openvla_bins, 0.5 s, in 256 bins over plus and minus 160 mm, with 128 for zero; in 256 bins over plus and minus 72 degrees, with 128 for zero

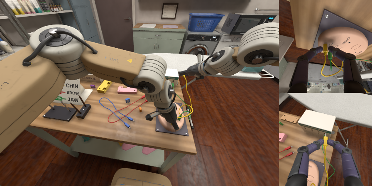R 248 -103 527, -8 -3 100, 99 -7 8, 6, tips 0 -12 146, 0 11 146. L 155 137 446, 41 60 69, -26 -64 72, 14, tips 0 16 145, 0 -15 146. Base. Camera 460, 0 -73 -69

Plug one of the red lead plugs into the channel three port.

128 128 128 128 128 128 0 128 128 128 128 128 128 106 95 97 129 127 127 52 128 133 128 128 124 128 128 128 128
